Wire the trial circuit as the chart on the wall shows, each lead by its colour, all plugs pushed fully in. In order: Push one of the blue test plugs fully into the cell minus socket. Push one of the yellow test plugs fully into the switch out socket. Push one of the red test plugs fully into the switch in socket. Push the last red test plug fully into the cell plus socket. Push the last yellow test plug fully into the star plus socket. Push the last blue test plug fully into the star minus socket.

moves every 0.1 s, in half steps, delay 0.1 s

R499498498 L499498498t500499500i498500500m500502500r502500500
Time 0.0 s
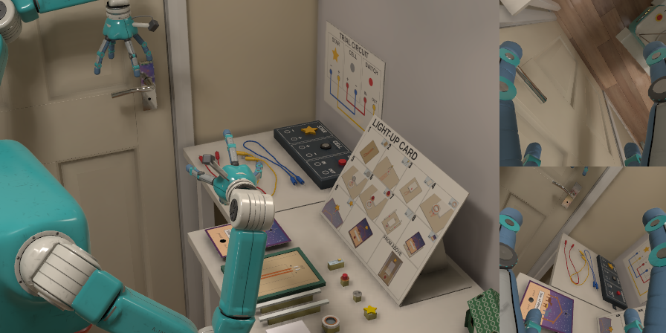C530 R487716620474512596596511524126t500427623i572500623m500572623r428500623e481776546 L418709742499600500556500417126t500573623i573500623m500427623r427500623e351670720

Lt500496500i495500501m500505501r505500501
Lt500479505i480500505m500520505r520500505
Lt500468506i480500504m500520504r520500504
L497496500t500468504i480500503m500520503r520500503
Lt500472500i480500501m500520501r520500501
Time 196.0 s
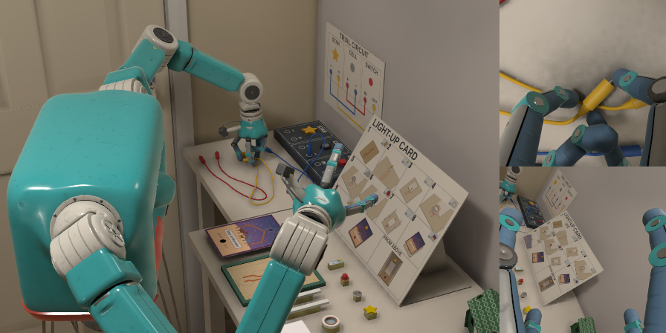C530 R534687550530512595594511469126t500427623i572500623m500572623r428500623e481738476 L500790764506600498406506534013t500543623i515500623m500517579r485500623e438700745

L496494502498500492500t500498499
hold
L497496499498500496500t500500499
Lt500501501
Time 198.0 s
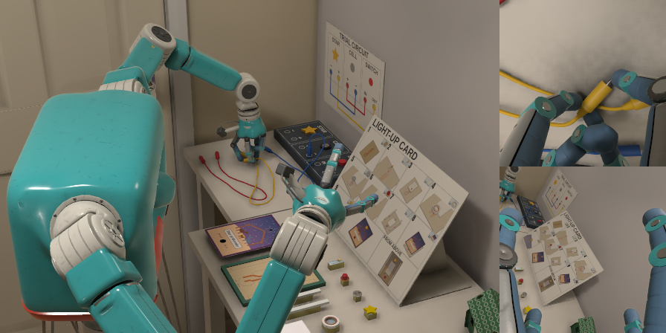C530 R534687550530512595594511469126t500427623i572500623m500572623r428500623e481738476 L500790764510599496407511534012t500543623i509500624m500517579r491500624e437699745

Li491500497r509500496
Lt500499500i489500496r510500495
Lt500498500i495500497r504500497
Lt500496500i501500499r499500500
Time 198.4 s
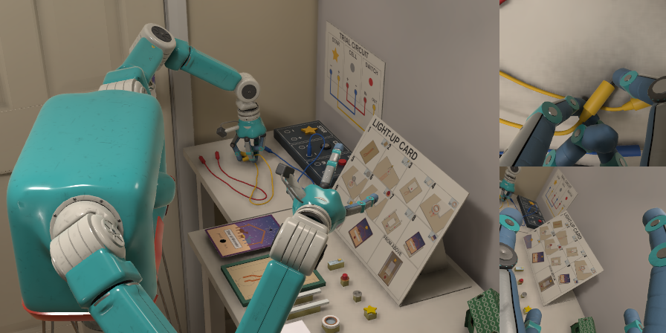C530 R534687550530512595594511469126t500427623i572500623m500572623r428500623e481738476 L500790764510599496407511534013t500543623i504500623m500517579r496500622e437699745

Lt500495500i502500500r498500501
Lt500495499i502500500r498500501
hold
Lt500501499
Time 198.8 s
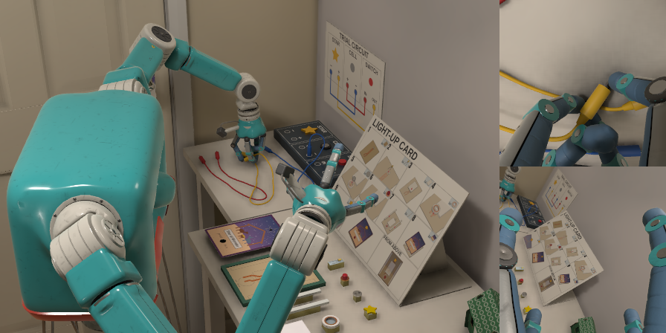C530 R534687550530512595594511469126t500427623i572500623m500572623r428500623e481738476 L500790764510599496407511534008t500538622i507500623m500517579r494500623e437699745

Lt500504500
Lt500505501
hold
hold
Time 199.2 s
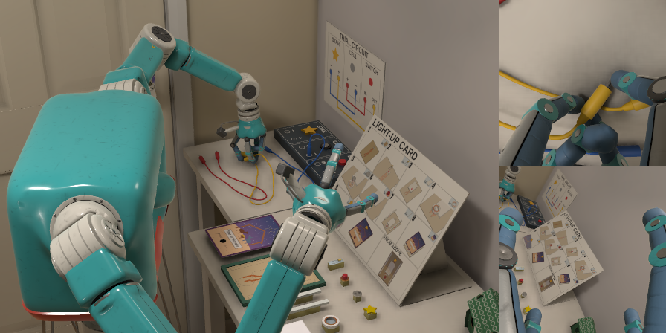C530 R534687550530512595594511469126t500427623i572500623m500572623r428500623e481738476 L500790764510599496407511534012t500543623i507500623m500517579r493500623e437699745

hold
Li508500500r492500500
hold
hold
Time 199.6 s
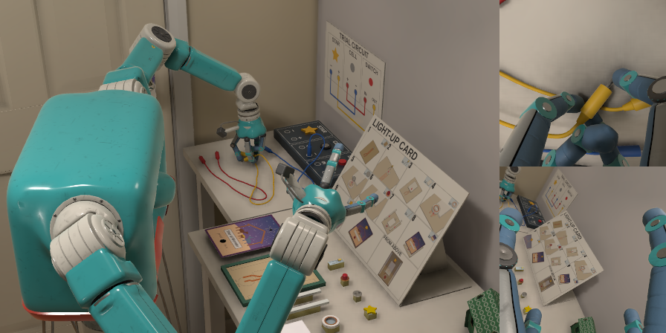C530 R534687550530512595594511469126t500427623i572500623m500572623r428500623e481738476 L500790764510599496407511534013t500543623i511500623m500517579r489500623e437699745

Lr496500500
hold
hold
hold
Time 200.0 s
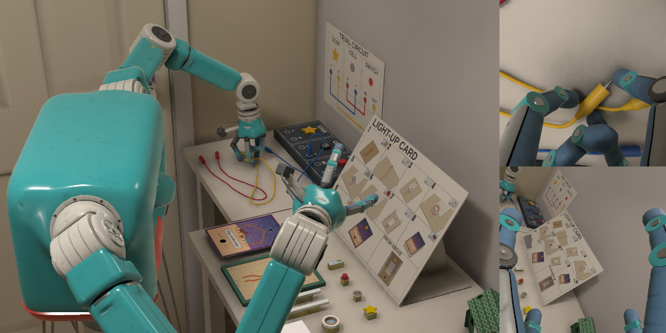C530 R534687550530512595594511469126t500427623i572500623m500572623r428500623e481738476 L500790764510599496407511534013t500543623i514500623m500517579r485500623e437699745

hold
hold
L500492500
L500488500500498500500
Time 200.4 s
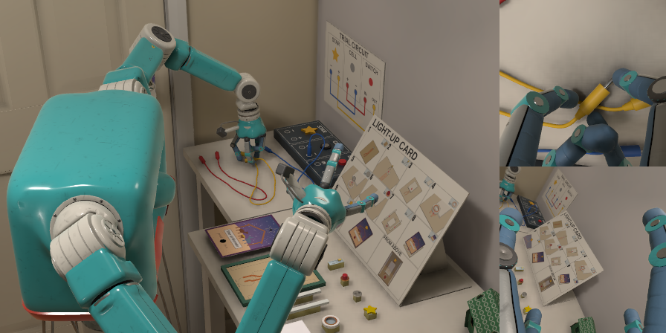C530 R534687550530512595594511469126t500427623i572500623m500572623r428500623e481738476 L500790764510599496407511534013t500543623i515500623m500517579r485500623e437699745

L507488501499494498500
L512490501499490498500e508492498
L507494501499492498500e506494499
hold
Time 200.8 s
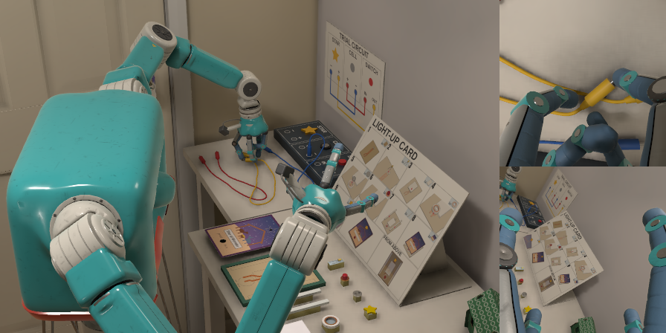C530 R534687550530512595594511469126t500427623i572500623m500572623r428500623e481738476 L502788765511599496405512529013t500543623i515500623m500517579r485500623e438698745

L497498499
hold
hold
hold
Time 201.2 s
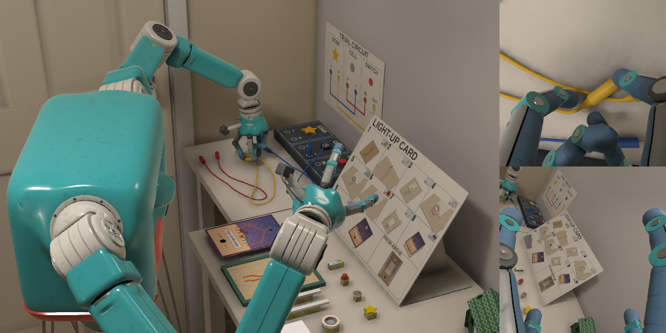C530 R534687550530512595594511469126t500427623i572500623m500572623r428500623e481738476 L502788765511599496405512529013t500543623i515500623m500517579r485500623e438698745

hold
hold
L500500504500512500500
L499502507502524499500
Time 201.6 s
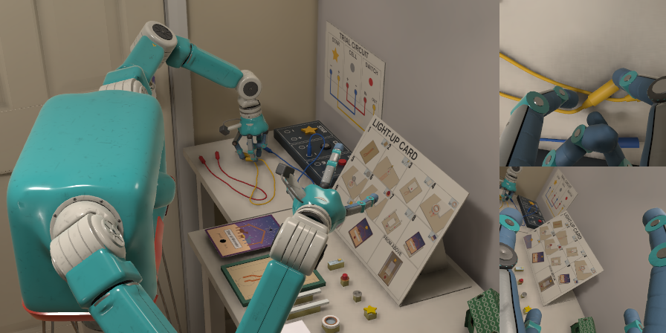C530 R534687550530512595594511469126t500427623i572500623m500572623r428500623e481738476 L501789765511599496406512532013t500543623i515500623m500517579r485500623e438698745

L498502505501520497500
hold
L498498501
hold
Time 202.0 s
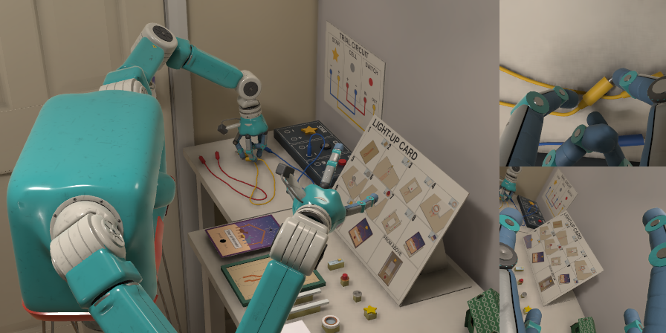C530 R534687550530512595594511469126t500427623i572500623m500572623r428500623e481738476 L501789766512599495409513540013t500543623i515500623m500517579r485500623e438699745

hold
hold
L498500501
L498502501
L498504501
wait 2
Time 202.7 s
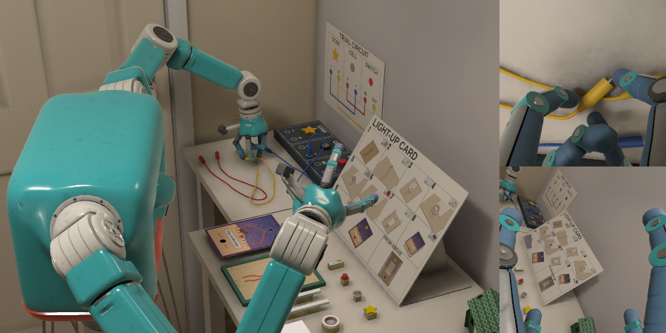C530 R534687550530512595594511469126t500427623i572500623m500572623r428500623e481738476 L501790766512599495409513540013t500543623i515500623m500517579r485500623e438700745

Lt500498500
Lt500497500
Lt500498500i494500500r507500500
hold
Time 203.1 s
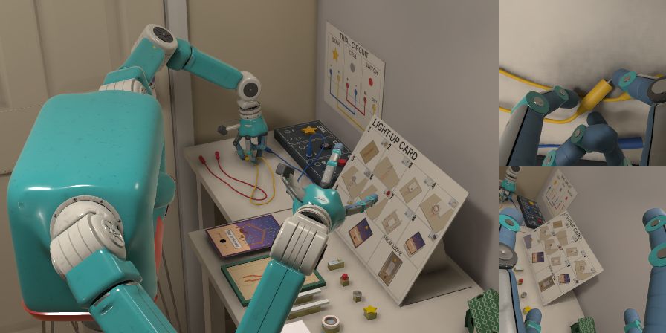C530 R534687550530512595594511469126t500427623i572500623m500572623r428500623e481738476 L501790766512599495409513540011t500542623i514500623m500517579r485500623e438700745

Lt500500499
Lt500501499
Li496500499r503500499
Lt500502500i495500499r504500499
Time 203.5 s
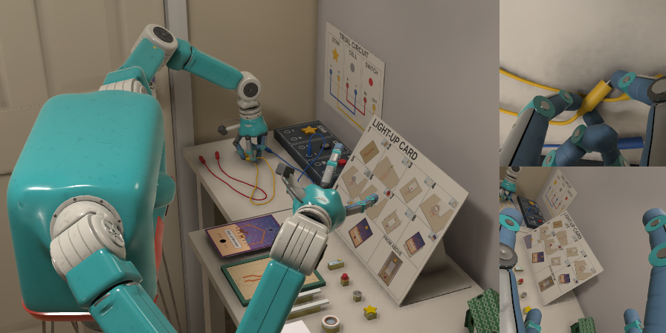C530 R534687550530512595594511469126t500427623i572500623m500572623r428500623e481738476 L501790766512599495409513540011t500542622i510500624m500517579r491500624e438700745

Lt500501501i494500499r505500499
Li493500498r505500498
Li493500497r506500497
Lt500499501i493500496r507500496
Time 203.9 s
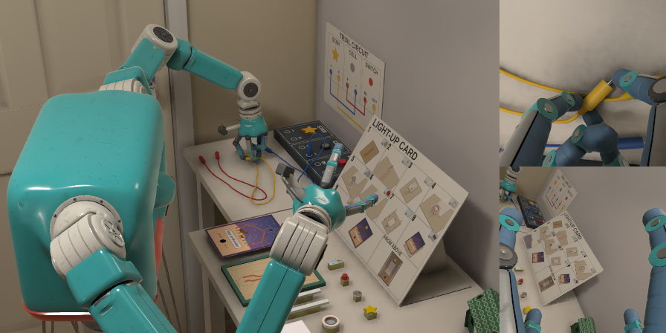C530 R534687550530512595594511469126t500427623i572500623m500572623r428500623e481738476 L501790766512599495409513540012t500543623i508500624m500517579r491500624e438700745

hold
hold
L499496498502500508500
L501492497506500515500
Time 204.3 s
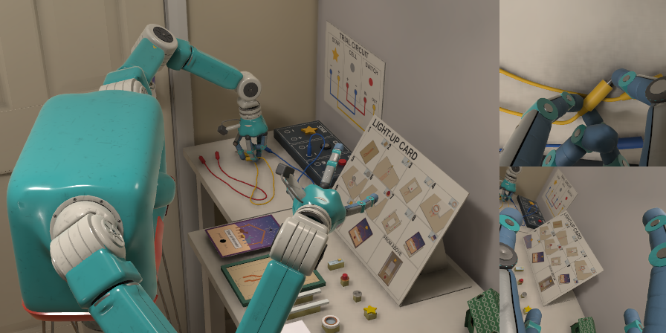C530 R534687550530512595594511469126t500427623i572500623m500572623r428500623e481738476 L501790766511599495409512540012t500542624i508500624m500517579r491500624e438700745

L502488499509500520500t500501499i500500499r501500499
L502484499512500526500i500500498
L502482499514500529500
L504484498514500529500i498500497r502500498
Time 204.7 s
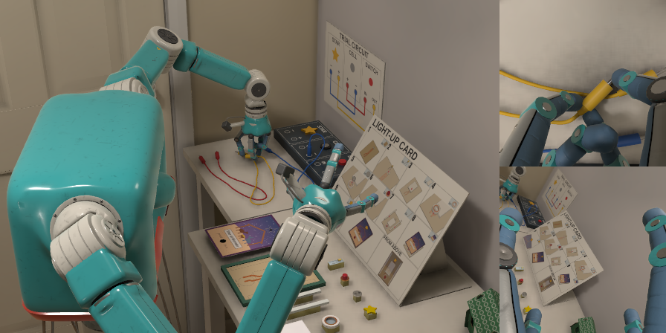C530 R534687550530512595594511469126t500427623i572500623m500572623r428500623e481738476 L501788766494600502409494540012t500543623i510500623m500517579r491500624e444702744

L504486498512502526500i497500498r503500498
L503488501510502518500i496500499r504500498
L500494500505500509500
hold
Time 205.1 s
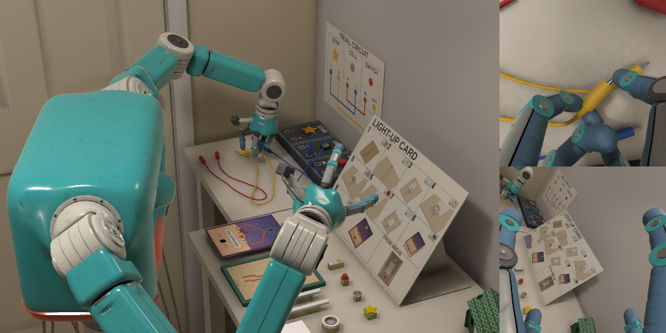C530 R534687550530512595594511469126t500427623i572500623m500572623r428500623e481738476 L502785766478597510411476539013t500543623i509500623m500517579r491500623e449705743

hold
hold
Li495500500r504500500
Li493500500r507500500
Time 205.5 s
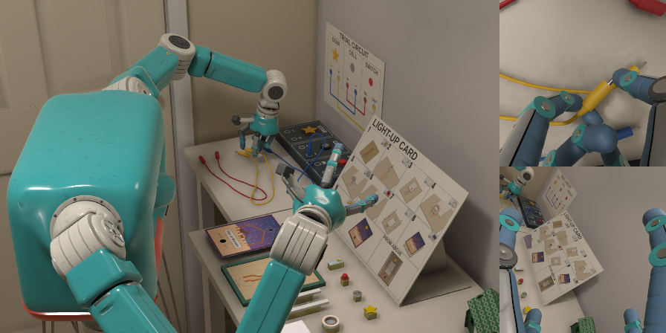C530 R534687550530512595594511469126t500427623i572500623m500572623r428500623e481738476 L502786766478597510411476539013t500543623i509500624m500517579r491500623e449705743

Li492500499r508500499
Li489500496r510500497
Li488500493r512500494
Li491500494r510500494
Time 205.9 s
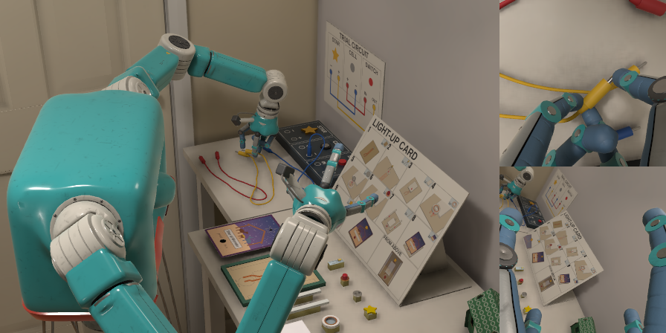C530 R534687550530512595594511469126t500427623i572500623m500572623r428500623e481738476 L502786766478597510411476539013t500543623i508500625m500517579r492500626e449705743

hold
hold
hold
Lt500483500i497500497r501500498
Lt500482500i496500496r499500498
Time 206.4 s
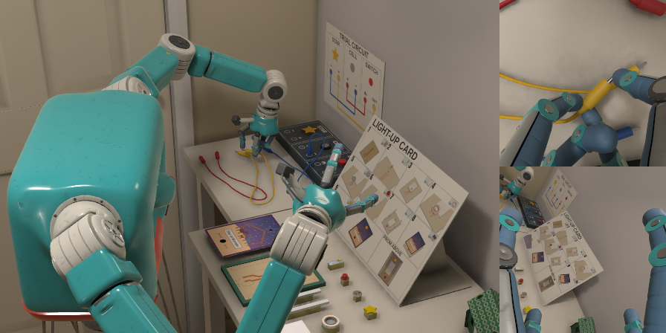C530 R534687550530512595594511469126t500427623i572500623m500572623r428500623e481738476 L502786766478597510411476539012t500543623i509500625m500517579r492500625e449705743

Lr499500498
Lt500494500i494500496r502500497
Li493500497r507500496
Li493500498r511500496
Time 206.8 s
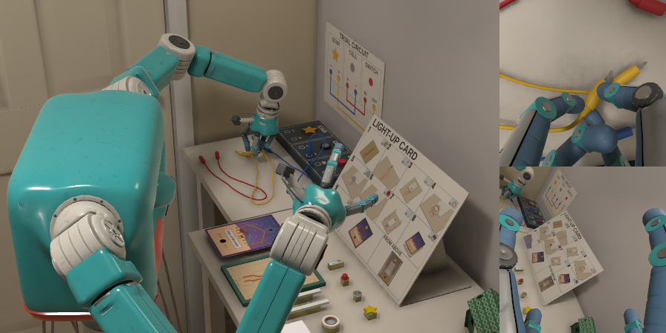C530 R534687550530512595594511469126t500427623i572500623m500572623r428500623e481738476 L502786766478597510411476539000t500525623i507500622m500517579r489500623e449705743

Li494500499r511500497
hold
hold
hold
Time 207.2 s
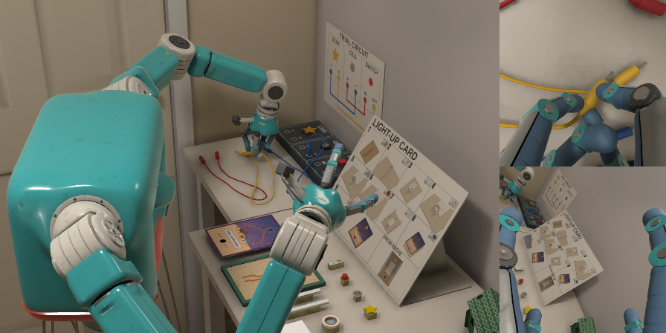C530 R534687550530512595594511469126t500427623i572500623m500572623r428500623e481738476 L502786766478597510411476539000t500525623i508500624m500517579r491500624e449705743

L499492498500498496500
L499484494500496491500
L499476489499494485500
L500468487497490479500
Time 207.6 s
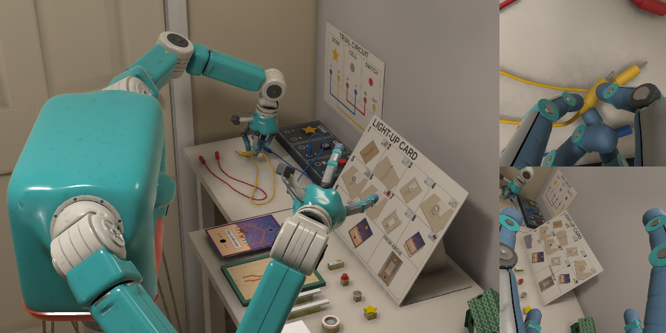C530 R534687550530512595594511469126t500427623i572500623m500572623r428500623e481738476 L502784765482598509409480537000t500525623i508500625m500517579r492500624e446701744

L502460483496488472500
L503454480496486468500
L505454477497484465500
L509458475498484467500
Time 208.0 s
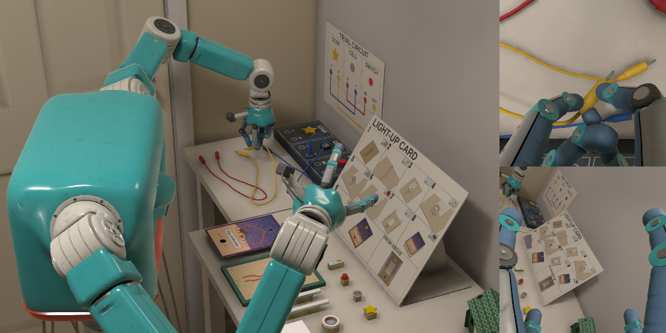C530 R534687550530512595594511469126t500427623i572500623m500572623r428500623e481738476 L503776761503600507404500529000t500525623i508500625m500517579r492500624e437689744

L519464472496486468500
L526470468495486466500
L532476467495486466500
L538482466498486467500
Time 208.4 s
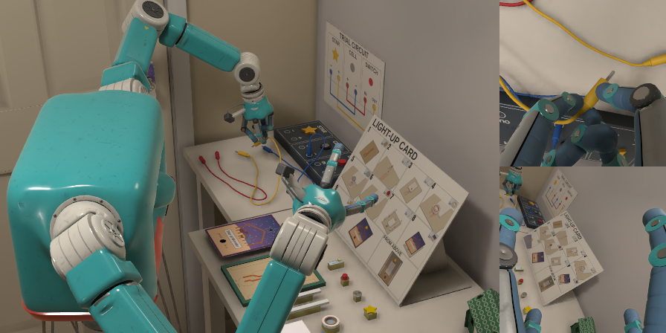C530 R534687550530512595594511469126t500427623i572500623m500572623r428500623e481738476 L508769754526596506405525519000t500525623i508500625m500517579r492500624e433679742

L542484464498484467500
L543484463498484467500
L543484463498486467500
L543484461497486465500
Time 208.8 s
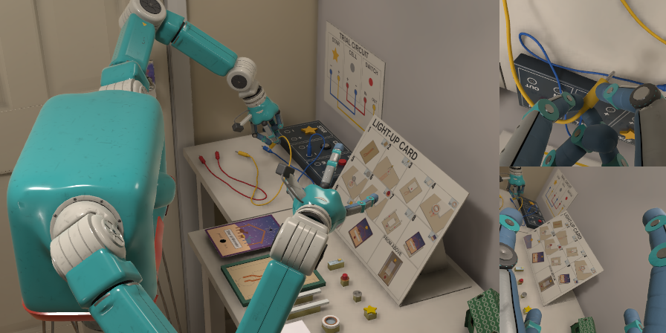C530 R534687550530512595594511469126t500427623i572500623m500572623r428500623e481738476 L518765746548587509412548508000t500525623i508500625m500517579r492500624e433679742

L543484461497486465500
L543484463495484466500
L545488469496486468500
L545496473497486470500
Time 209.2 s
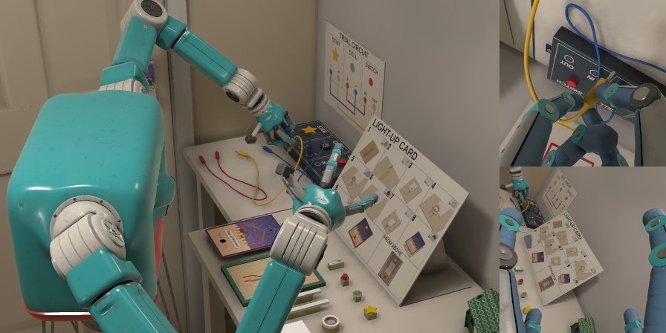C530 R534687550530512595594511469126t500427623i572500623m500572623r428500623e481738476 L528763738567574512426567499000t500525623i508500625m500517579r492500624e434684743

L543506483498488471500
L542516493497490474500
L542526502499490478500
L541532505498492480500e518582499
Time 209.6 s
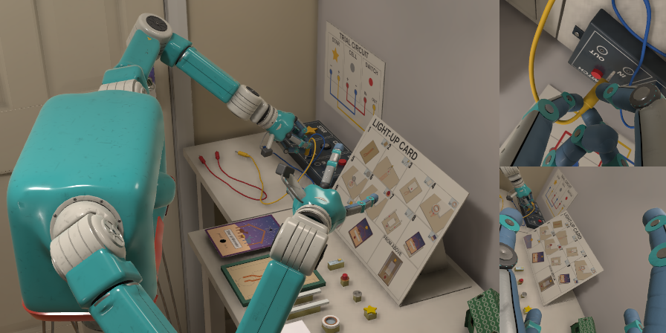C530 R534687550530512595594511469126t500427623i572500623m500572623r428500623e481738475 L538765735579559516441580492000t500525623i508500625m500517579r492500624e436699745

L535532506498494483500
L531526506500494487500
L521518505500494491500
L514510501501498493500
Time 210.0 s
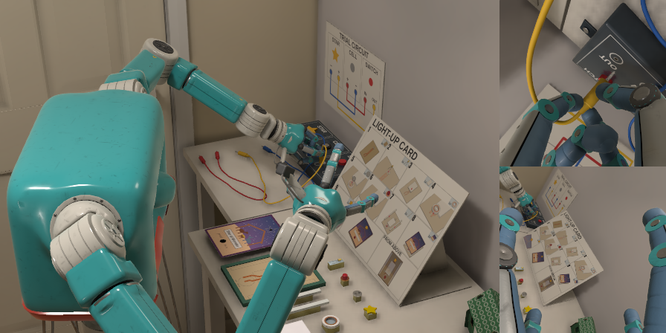C530 R534687550530512595594511469126t500427623i572500623m500572623r428500623e481738476 L545771737584551520451586488000t500525623i508500625m500517579r492500624e439712744

L505504502
L500500500499500498500
hold
hold
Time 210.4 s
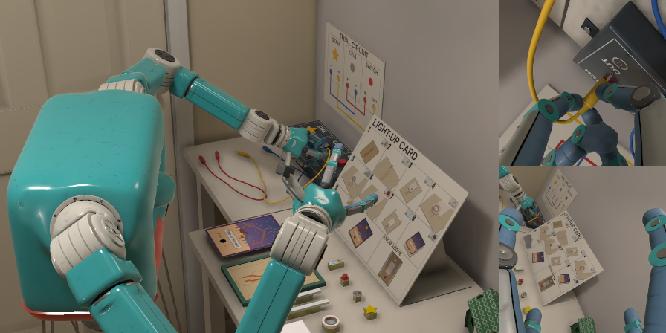C530 R534687550530512595594511469126t500427623i572500623m500572623r428500623e481738476 L547773737585549520453587488000t500525623i508500625m500517579r492500624e439715744

L498502501501500497500
L498506501500500496500
L498510501499500494500
L498510501
